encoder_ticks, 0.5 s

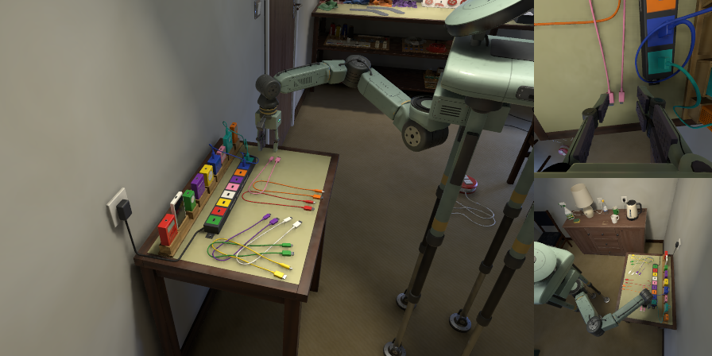R joints 37 106 -91 92 105 -90 142, 761 87 79, 1 -4 -100, 100 5 1, 44. Torso joints 603. Base. Camera 200 1275 872, 35 -73 -58, -90 -43 0
2468,3259,1016,3095,3240,1023,3665,44,603,0,0,2048

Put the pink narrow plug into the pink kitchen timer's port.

2469,3247,1003,3104,3228,1039,3670,44,603,0,0,2048
